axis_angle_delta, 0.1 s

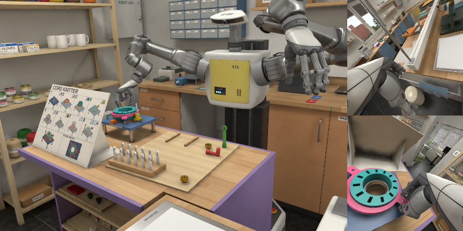R 430 -437 955, 11 8 -99, 68 -73 1, 17, tips 16 34 134, 24 68 136, 6 68 135, -12 47 60. L 681 463 1195, 0 0 -100, -72 -69 0, 104, tips 9 10 133, 25 -112 135, 7 -113 135, -11 -113 131. Base. Camera 1480 651 1362, -77 -57 -30, -58 81 -5

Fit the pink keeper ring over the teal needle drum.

right position: 0.0 0.0 -0.3; rotation: 0.70 -0.71 -0.03 0.1; gripper: 0.3; thumb: 0.0 3.7 -1.8; index: -0.2 -2.2 -0.8; middle: 0.0 -1.9 -0.9; ring: 0.0 0.0 0.0
left position: 0.0 0.0 0.0
base: 0.0 0.0 0.0
